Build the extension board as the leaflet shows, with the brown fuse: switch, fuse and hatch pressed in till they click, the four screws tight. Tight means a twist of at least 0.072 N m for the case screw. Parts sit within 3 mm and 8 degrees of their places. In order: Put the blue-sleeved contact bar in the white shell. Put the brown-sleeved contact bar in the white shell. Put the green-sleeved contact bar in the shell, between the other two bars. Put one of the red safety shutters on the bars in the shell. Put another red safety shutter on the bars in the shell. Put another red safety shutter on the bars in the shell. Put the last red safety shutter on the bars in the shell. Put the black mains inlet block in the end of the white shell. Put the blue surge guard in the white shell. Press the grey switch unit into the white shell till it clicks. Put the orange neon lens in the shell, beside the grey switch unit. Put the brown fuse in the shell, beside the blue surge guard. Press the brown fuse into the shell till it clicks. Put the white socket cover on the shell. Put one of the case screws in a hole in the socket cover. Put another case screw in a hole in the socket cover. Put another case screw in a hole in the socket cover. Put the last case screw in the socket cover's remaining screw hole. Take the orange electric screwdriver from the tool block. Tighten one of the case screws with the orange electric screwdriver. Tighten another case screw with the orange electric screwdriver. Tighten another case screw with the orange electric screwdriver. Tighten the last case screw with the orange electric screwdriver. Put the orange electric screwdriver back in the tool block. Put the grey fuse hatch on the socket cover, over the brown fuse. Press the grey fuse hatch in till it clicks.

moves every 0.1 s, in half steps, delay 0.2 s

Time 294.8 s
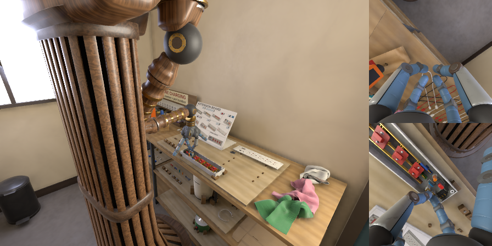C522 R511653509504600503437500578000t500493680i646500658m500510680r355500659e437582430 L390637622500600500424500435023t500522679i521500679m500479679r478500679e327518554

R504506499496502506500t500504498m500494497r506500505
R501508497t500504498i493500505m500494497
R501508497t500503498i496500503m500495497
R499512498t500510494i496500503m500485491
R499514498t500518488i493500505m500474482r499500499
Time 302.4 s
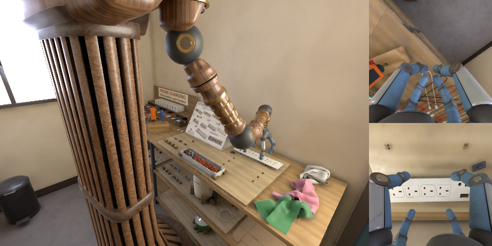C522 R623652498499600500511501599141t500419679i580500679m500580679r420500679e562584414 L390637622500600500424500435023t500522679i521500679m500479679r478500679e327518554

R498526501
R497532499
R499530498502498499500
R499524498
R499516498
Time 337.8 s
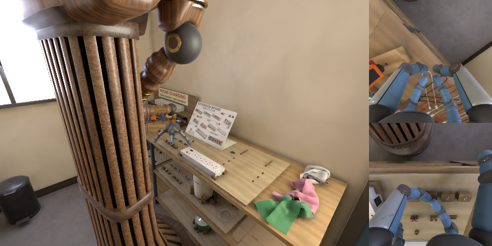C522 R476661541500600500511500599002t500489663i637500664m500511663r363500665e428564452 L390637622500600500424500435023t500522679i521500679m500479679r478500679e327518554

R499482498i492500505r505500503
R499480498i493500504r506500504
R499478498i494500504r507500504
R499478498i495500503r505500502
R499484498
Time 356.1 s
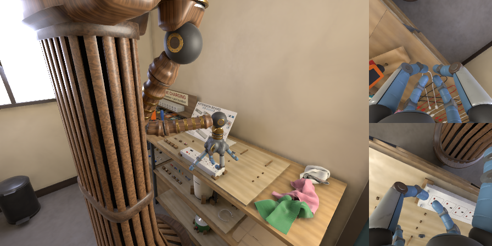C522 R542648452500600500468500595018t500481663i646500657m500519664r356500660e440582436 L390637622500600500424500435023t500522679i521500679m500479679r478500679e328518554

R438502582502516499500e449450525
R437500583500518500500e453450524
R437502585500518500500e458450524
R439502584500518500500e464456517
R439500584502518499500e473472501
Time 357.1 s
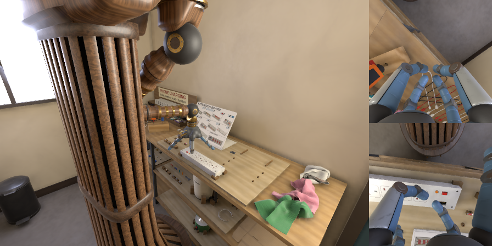C522 R509649497500600499500501600018t500481663i646500657m500519664r356500660e422563444 L390637622500600500424500435023t500522679i521500679m500479679r478500679e327518554

R438502582501518502500e510510498
R438500582503518501500e512506509
R438502582502518499500
R439502584503518501500e508490529
R439502584503518501500e515498529
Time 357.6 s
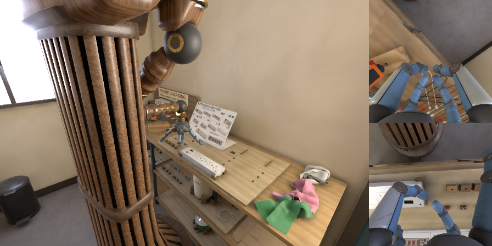C522 R492650520500600499518501598018t500481663i646500657m500519664r356500660e423564443 L390637622500600500424500435023t500522679i521500679m500479679r478500679e328518554

R440504581503518501500e511488536
R440504581503516501500
R443504576503514501500e517484541
R459508556e525508523
R474510533503502501500e520510514
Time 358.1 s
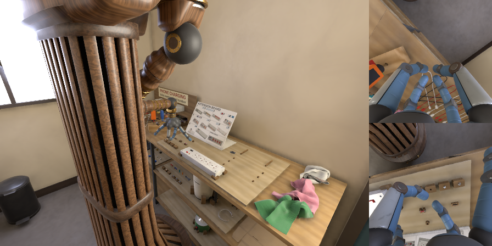C522 R475651544500600499534501594018t500481663i646500657m500519664r356500660e426560453 L390637622500600500424500435023t500522679i521500679m500479679r478500679e327518554

R488506515e512504509
R495500504
R499500498503500501500
hold
hold
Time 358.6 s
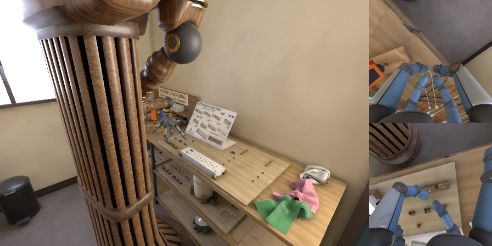C522 R469653551500600499536501593018t500481663i646500657m500519664r356500660e429561457 L390637622500600500424500435023t500522679i521500679m500479679r478500679e327518554

R497510492
R496524489
R497530491
R498530494
R501524496
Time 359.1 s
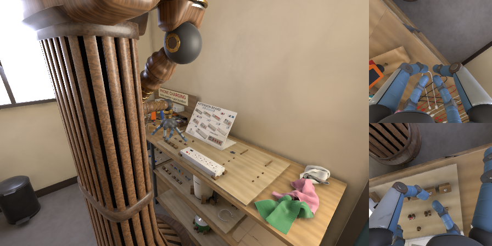C522 R469656550500600500537500593018t500481663i646500657m500519664r356500660e430562456 L390637622500600500424500435023t500522679i521500679m500479679r478500679e327518554

R501516497
hold
R499502498
hold
hold
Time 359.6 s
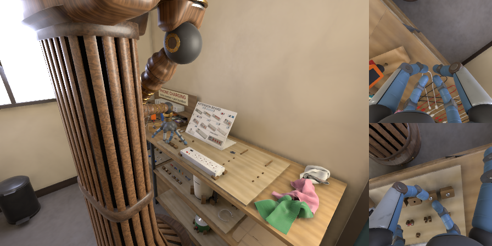C522 R469661550500600500537500593018t500481663i646500657m500519664r356500660e431564456 L390637622500600500424500435023t500522679i521500679m500479679r478500679e327518554

hold
Rt500505500m500494500r498500498
hold
Rt500505500m500494499
Rt500505500m500494499
Rt500505499m500494499
Rt500505500m500495500
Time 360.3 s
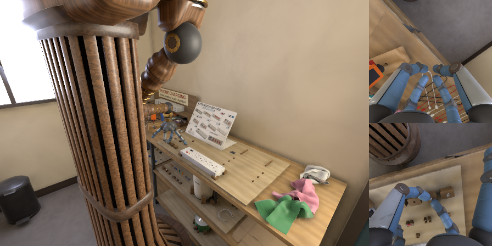C522 R469662550500600500537500593010t500485663i646500657m500514664r357500661e432564456 L390637622500600500424500435023t500522679i521500679m500479679r478500679e327518554

Rt500501499m500499499
Rt500502497i498500502m500496496r498500498
Rt500503496i494500505m500494494r502500502
Ri492500506m500495496r505500504
Rt500504498i492500506r506500505
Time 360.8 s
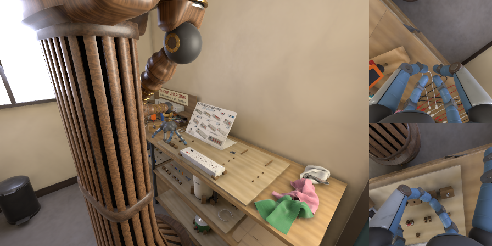C522 R469661550500600500537500593002t500489663i646500657m500510663r358500661e431564456 L390637622500600500424500435023t500522679i521500679m500479679r478500679e327518554

Ri492500506r506500505
R501494497i493500505r506500504
R501488497i493500505m499494496r504500503
R499482498i492500505r503500502
R499480498i493500504r504500502
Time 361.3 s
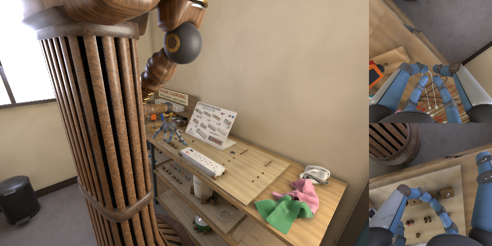C522 R469661550500600500537500593002t500489663i634500666m501510663r366500667e431564456 L390637622500600500424500435023t500522679i521500679m500479679r478500679e327518554

R501480497i493500504r501500501
R501478496i495500503r502500501
R499482496i496500503r503500502
R501488497i497500502r500501500
hold
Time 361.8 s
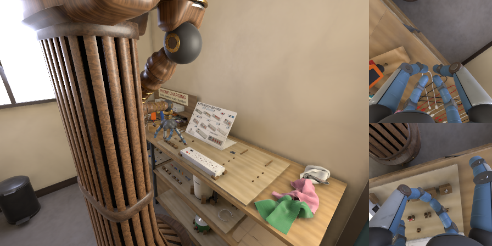C522 R469657550500600500537500593002t500489663i625500672m500510663r369500669e430562455 L390637622500600500424500435023t500522679i521500679m500479679r478500679e327518554

hold
hold
R510490488500494500500
R527482475500486500500
R548480457500474500500
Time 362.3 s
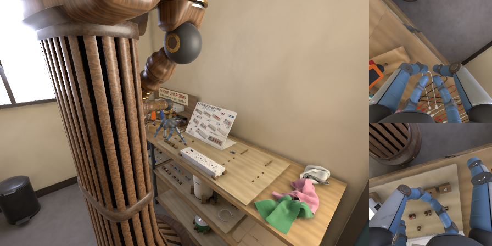C522 R469655550500600500537500593002t500489663i622500674m500510663r369501670e429562456 L390637622500600500424500435023t500522679i521500679m500479679r478500679e327518554

R566480442500464500500
R575482436500460500500
R578484435500458500500
R580488433498458501500
R578490433498458501500
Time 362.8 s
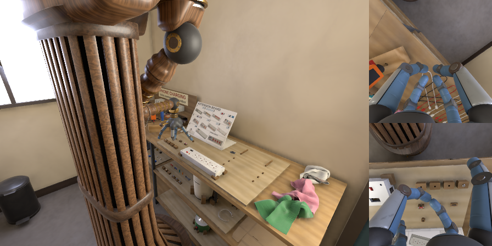C522 R483650539500600501511499599002t500489663i622500674m500510663r369501670e431569448 L390637622500600500424500435023t500522679i521500679m500479679r478500679e327518554

R577492436498458501500
R572498440498462501500
R552508455498474501500
R528516473500488500500
R512512487
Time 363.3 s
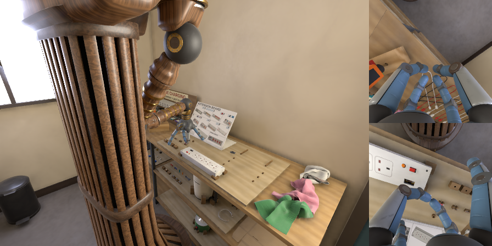C522 R504648522500600500471500596002t500489663i622500674m500510663r369501670e441582438 L390637622500600500424500435023t500522679i521500679m500479679r478500679e327518554

R504504494499500498500
hold
hold
hold
R502506495
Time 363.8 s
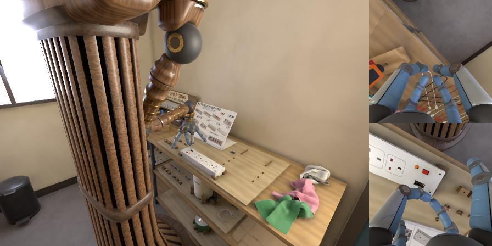C522 R508650518500600500466500594002t500489663i622500674m500510663r369501670e444585435 L390637622500600500424500435023t500522679i521500679m500479679r478500679e327518554

R502512495
R502512495
R501510496
R499510496
R499508498
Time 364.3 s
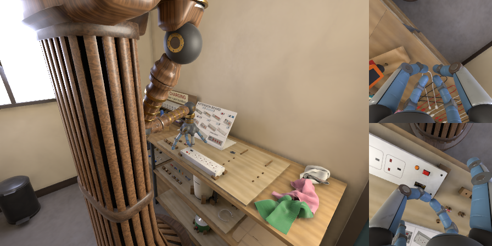C522 R508653518500600500466500594002t500489663i622500674m500510663r369501670e445585435 L390637622500600500424500435023t500522679i521500679m500479679r478500679e327518554

hold
hold
hold
R500500494510500505500
R501500491522500509500
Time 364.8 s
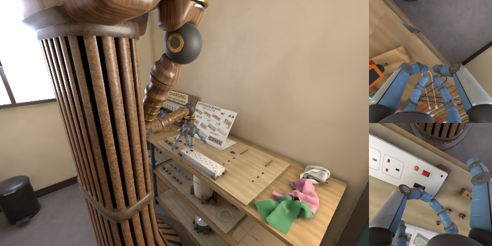C522 R508654518500600500466500594002t500489663i622500674m500510663r369501670e445585435 L390637622500600500424500435023t500522679i521500679m500479679r478500679e327518554

R504500488527500509500
R504500488527500509500e482498475
R503500490524500508500
R501502491520500508500
R502502493512500504500m500495497r499499499
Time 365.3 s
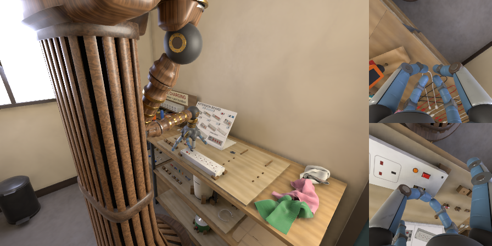C522 R508654517493598520467478592002t500489663i622500674m500510663r369501670e442586428 L390637622500600500424500435023t500522679i521500679m500479679r478500679e327518554

hold
hold
R501500497
R501502497
hold
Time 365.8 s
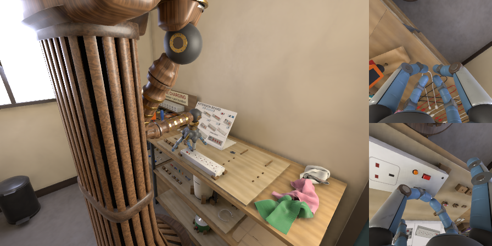C522 R509655516490596527467471590002t500489663i622500674m501510663r372500671e440586425 L390637622500600500424500435023t500522679i521500679m500479679r478500679e328518554

R499500498493500498500
R498500501485500495500
R499500503481500494500
R499498504478500493500
R498498505480500492500
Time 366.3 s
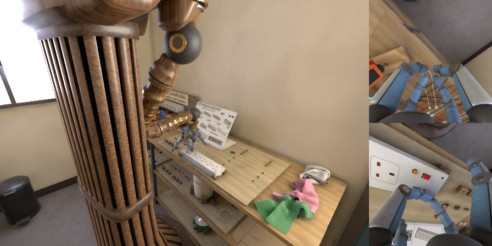C522 R508655517493598520467478592002t500489663i622500674m501510663r372500672e442586426 L390637622500600500424500435023t500522679i521500679m500479679r478500679e327518554

R498498505480500492500
R497498503483500494500e507492531
R499500503487500494500m499493495
hold
R499498498m500494496
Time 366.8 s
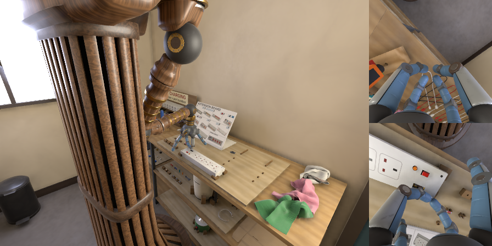C522 R508655518499600502466498594002t500489663i622500674m501510664r372500672e445586433 L390637622500600500424500435023t500522679i521500679m500479679r478500679e327518554

R499498498500500500500t500504497
hold
hold
R499500498
R499502498
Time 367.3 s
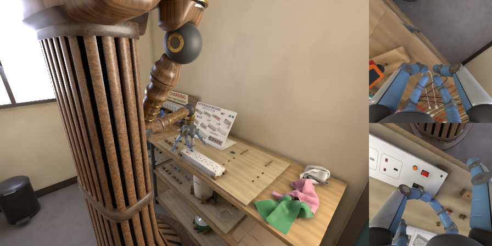C522 R508655518500600500466500594002t500489663i622500674m501510664r372500672e445585434 L390637622500600500424500435023t500522679i521500679m500479679r478500679e327518554

hold
hold
Rt500503497m500496497r497500498 L491498505
R499498498t500501499m500499499r499500499 L480498514
R499486498t500499500m500501500r499500500 L467498525
R497470499 L460496530
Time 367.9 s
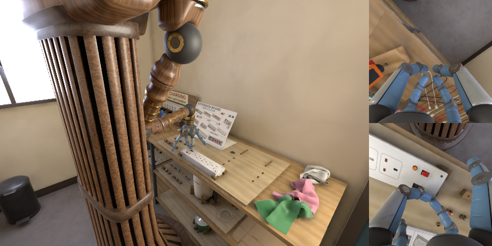C522 R508655518500600500466500594002t500489664i622500674m501510663r372500672e446586434 L390637623500600500424500435023t500522679i521500679m500479679r478500679e328518554

R485456512500492500500t500498500i504500498m500504500r495500497 L464496524e504500505
R469454526500482500500t500493500i514500492m500508500r489500492 L476496515e504498505
R450472544500472500500i516500490m500509500r488500491 L490496508
R438492557500464500500i516500489r490500492
R432504563500460500500i512500491m499503500r491500492 L501498497
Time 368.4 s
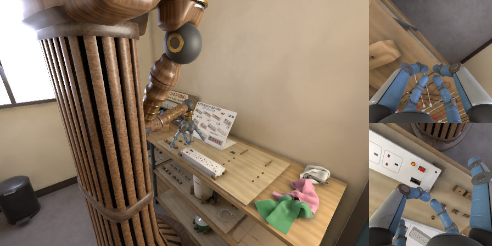C522 R504647521500600500460500592007t500486663i626500672m501513663r369500669e444584436 L381637630500600500424500435023t500522679i521500679m500479679r478500679e327518554

R429506562501460502500i508500493r493500494
R427508563503460501500i505500496
R427508563503460501500
R428508565503460501500
R430510564503460501500
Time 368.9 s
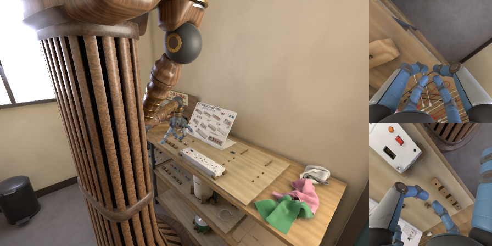C522 R486648538500600499430501571018t500481663i644500659m500519663r355500658e445582443 L381637630500600500424500435023t500522679i521500679m500479679r478500679e327517554

R431512561503460501500
R435512556503464501500
R453510541504478501500
R472508523504490501500
R486506509
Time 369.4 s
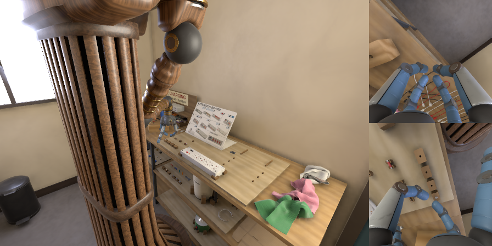C522 R467651556500600498409501541018t500481663i646500658m500519663r354500658e445575454 L380637630500600500424500435023t500522679i521500679m500479679r478500679e327517554

R494502502
hold
R499498498
hold
hold
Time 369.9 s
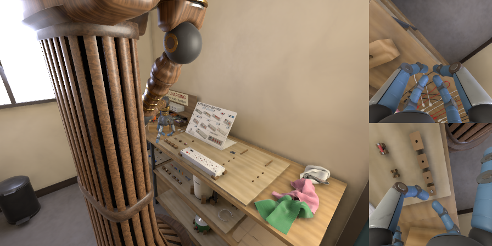C522 R462653559500600500407500537018t500481663i646500658m500519663r354500658e444574456 L380637630500600500424500435023t500522679i521500679m500479679r478500679e327517554

R498510494
R497522491500502500500
R497530491
R498530494
R501524497
R501516497
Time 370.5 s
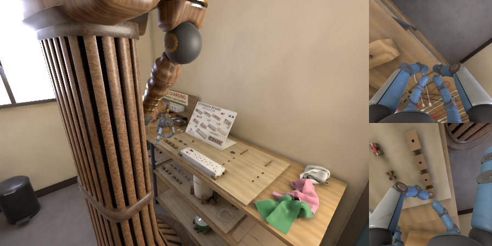C522 R462657559500600500407500537018t500481663i646500658m500519663r354500658e445574456 L381637630500600500424500435023t500522679i521500679m500479679r478500679e327517554

hold
R499500496
hold
hold
hold
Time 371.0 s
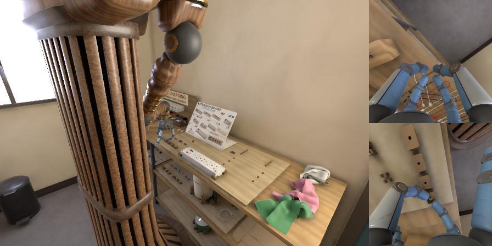C522 R462661559500600500407500537018t500481663i646500658m500519663r354500658e446575456 L381637630500600500424500435023t500522679i521500679m500479679r478500679e327517554

R501500497
R503500497t500504500m500497500
Rt500506500m500495500
Rm500495500
Rt500506500m500495500
Rt500506500m500495500
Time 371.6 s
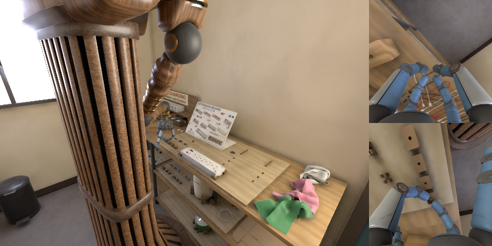C522 R462662559500600500407500537013t500484664i646500658m500517663r354500658e446575456 L381637630500600500424500435023t500522679i521500679m500479679r478500679e327517554

Rt500506500m500495500
Rt500501499m500497499
Rt500502497m500496496r501500501
R499498498t500503496i495500504m500494495r507500506
R501492497i492500507
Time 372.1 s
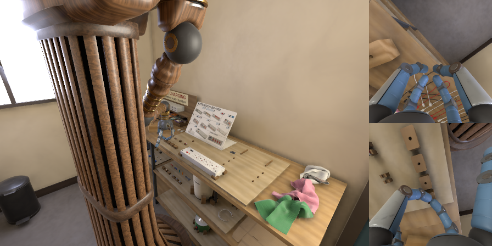C522 R462661558500600500407500537002t500491664i646500658m500512664r354500658e446575456 L380637630500600500424500435023t500522679i521500679m500479679r478500679e327517554

R501484497r508500506
R499482496i492500506r508500506
R499480496i493500505r508500506
R501478497r508500505
R501478497i494500504r508500505
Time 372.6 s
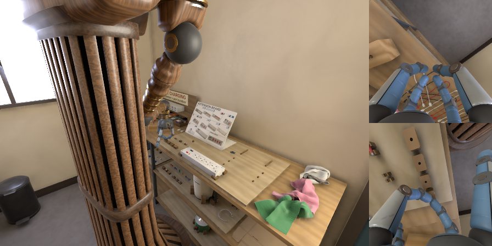C522 R462659558500600500407500537002t500490663i638500665m500512663r363500665e445575456 L381637630500600500424500435023t500522679i521500679m500479679r478500679e327517554

R501484497i493500504r507500504
R499492498r507500504
Ri495500503r506500503
Ri495500503
hold
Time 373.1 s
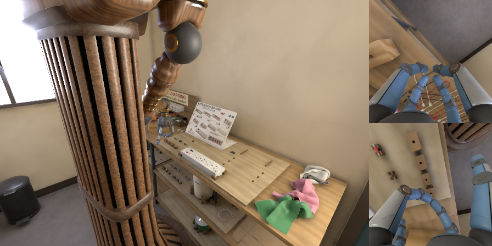C522 R462655558500600500407500537002t500490663i627500671m500512663r374500672e444574456 L380637630500600500424500435023t500522679i521500679m500479679r478500679e327517554

hold
R509490484500502500500
R520482467
R535482445500504500500
R548484427500506500500e510538445
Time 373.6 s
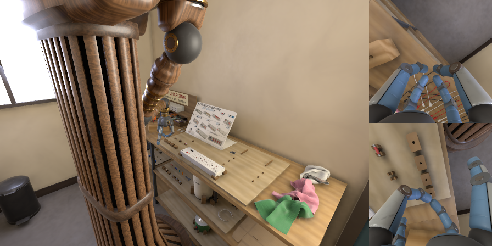C522 R462655558500600500407500538002t500490663i623500674m500512663r378500674e444575455 L381637630500600500424500435023t500522679i521500679m500479679r478500679e327517554

R555484416498508501500
R556486414498508501500
R556488414498506501500
R556490414498506501500
R556492414496508501500
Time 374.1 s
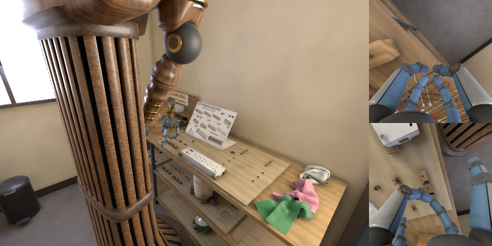C522 R474650541500600501409500543002t500490663i623500674m500512663r379500674e446585438 L381637630500600500424500435023t500522679i521500679m500479679r478500679e327517554

R556492414496508501500
R553496417497506499500
R548502423497506499500e532524448
R536508442e542524459
R523516464496502501500e547522472
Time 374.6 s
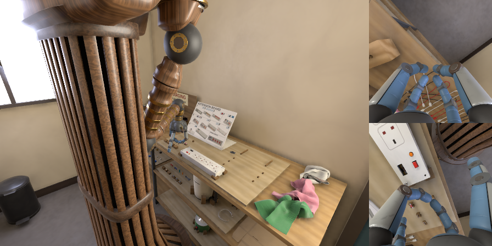C522 R490647517500600502413499549002t500490663i623500674m500512663r379500674e453594419 L381637630500600500424500435023t500522679i521500679m500479679r478500679e327518554

R510516481e534512488
R503508490e514504497
hold
hold
hold
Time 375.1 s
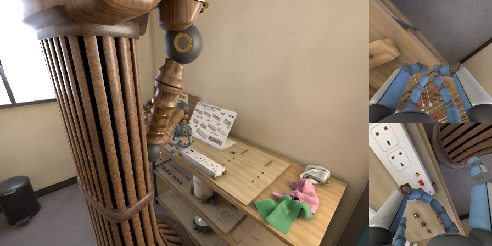C522 R496650508500600500414500551002t500490663i623500674m500512663r379500674e462598411 L381637630500600500424500435023t500522679i521500679m500479679r478500679e327518554

R502500495
hold
hold
R501502496e508504499
R502508493e515506495
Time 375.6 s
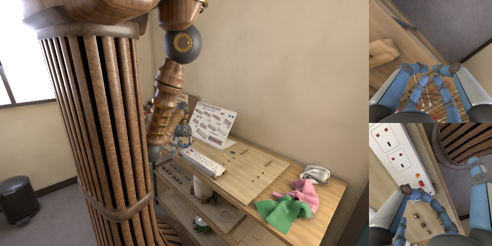C522 R496650508500600500414500551002t500490663i623500674m500512663r379500674e462598411 L381637630500600500424500435023t500522679i521500679m500479679r478500679e327518554

R502512493e512504493
R501512496e506502498
R501510497e503502501
R501508497e503502501
hold
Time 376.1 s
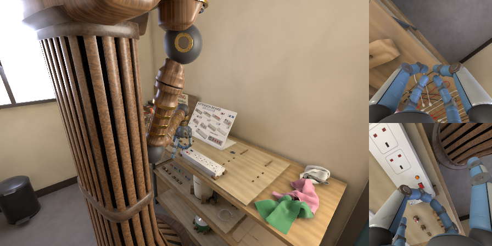C522 R496653507500600500414500551002t500490663i623500674m500512663r379500674e464599410 L381637630500600500424500435023t500522679i521500679m500479679r478500679e327518554

hold
hold
R496500499494500489500
R492500501489500481500
R492500501487500477500
